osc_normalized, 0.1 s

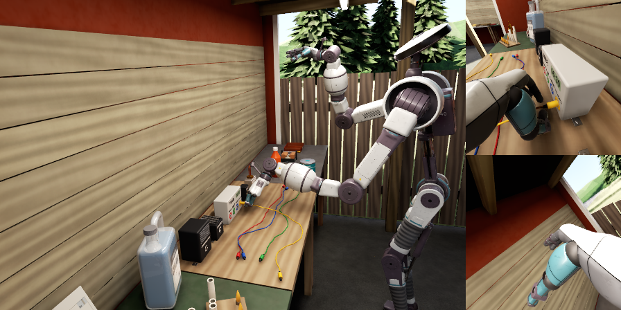R 746 -81 1610, 80 56 -20, 60 -76 25, 119, tips 21 -14 152, 30 130 154, 6 130 155. L 732 502 837, 42 16 -89, 35 -94 0, 10, tips 24 -37 133, 26 -80 135, 9 -54 92. Base. Camera -206 1795 1599, 59 -76 -28, -80 -60 -7

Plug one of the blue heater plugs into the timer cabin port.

[0.000, 0.000, 0.000, 0.000, 0.000, 0.000, -1.00, 0.000, 0.000, 0.000, 0.000, 0.000, 0.000, 0.000, 0.000, 0.000, -0.018, -0.007, 0.021, 0.000, 0.000, 0.000, 0.84, 0.000, 0.000, 0.000, 0.000, 0.000, 0.000, 0.000, 0.000, 0.000, 0.000, 0.000, 0.000]
